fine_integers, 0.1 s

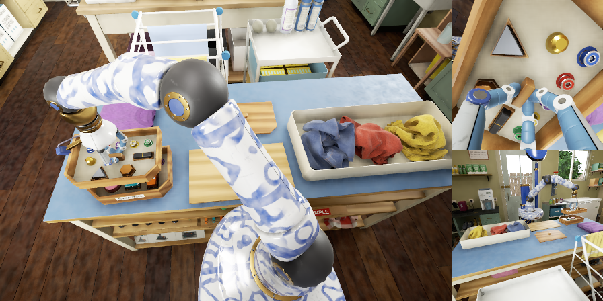R 401 446 156, 4 2 -100, 100 8 4, 7, tips 0 -19 146, 2 6 145, -8 6 143. Base. Camera 10 144 736, 54 -5 -84, -10 -100 0
40086,44585,15621,21166,22954,592,729,0,-1890,14634,206,580,14466,-804,575,14286,0,0,0

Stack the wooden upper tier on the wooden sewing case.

40374,44307,12114,21244,22875,593,1872,0,814,13038,-2109,-1507,12064,1537,-855,12432,2,1,0
